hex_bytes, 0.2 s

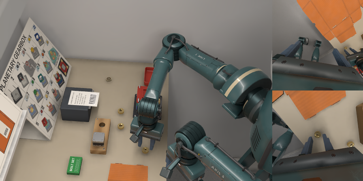R 62 1225 903, 0 100 1, -95 0 32, 34. L 153 1022 627, 0 100 0, -54 0 84, 110. Base. Camera 1268, 2 72 69, 100 -2 0

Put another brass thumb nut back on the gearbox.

8047FE8A8800800800B05800800800800800800000800800800
